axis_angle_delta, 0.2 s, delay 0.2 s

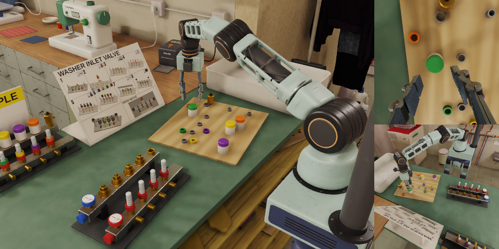R 667 -267 109, 1 -5 -100, -92 -40 1, 55. Base. Camera -152 758 765, 54 -66 -52, -78 -63 -1

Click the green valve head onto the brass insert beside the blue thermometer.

position: 0.5 -1.5 -1.6; rotation: -0.50 -0.63 0.60 1.2
